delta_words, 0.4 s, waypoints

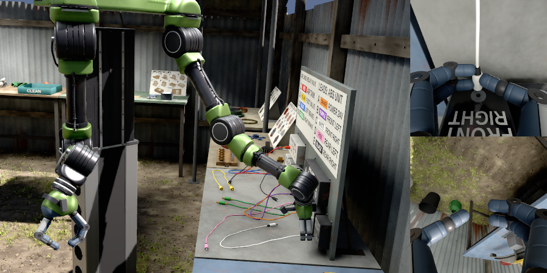R -342 575 1038, 15 96 -22, 83 0 56, 25, tips 0 -21 130, 12 20 131, -12 20 131. L 394 715 1438, 14 99 -1, 14 -1 99, 4, tips 0 9 126, 12 -12 129, -12 -12 131. Base. Camera 766, 1 24 97, 100 -5 0

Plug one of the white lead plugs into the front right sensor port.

R right 0 close 1t500500500i500500499m500500500 L right 17 up 1 near 1 close 4t500485489i500514492m500515490 B500500500
